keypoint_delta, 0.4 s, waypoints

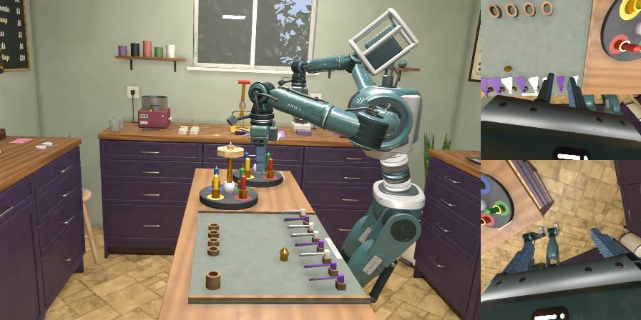R 270 228 1863, 0 100 0, 24 0 97, 110. L 72 294 1120, 4 100 -1, 20 0 98, 27. Base. Camera 1368, 1 24 97, 100 -4 0

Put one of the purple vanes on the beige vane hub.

R500500500 L561536371499501501509500500 B500500500
